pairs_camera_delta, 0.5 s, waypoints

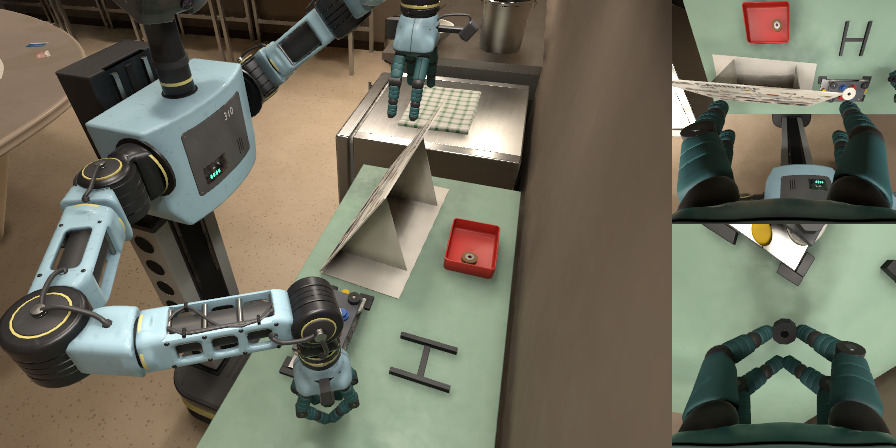R -13 290 667, 7 81 59, 99 -15 8, 21, tips 18 -18 131, 19 19 131, -19 5 127, -19 -7 127. L 135 -228 738, 4 74 67, -37 63 -68, 112, tips 19 66 131, 19 -66 131, -19 -66 131, -19 66 131. Base. Camera 729, -5 -74 -67

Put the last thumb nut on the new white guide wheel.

R: position x=-47 y=-79 z=+73 rotation rx=-0.3 ry=-3.4 rz=-2.3 grip=-15 thumb thumb_x=+0 thumb_y=+12 thumb_z=-4 index index_x=+0 index_y=-21 index_z=-9 middle middle_x=+0 middle_y=-8 middle_z=-4 ring ring_x=+0 ring_y=+7 ring_z=-3 | L: position x=+0 y=+0 z=+0 | base forward=+0 left=+0 turn_left=+0.0
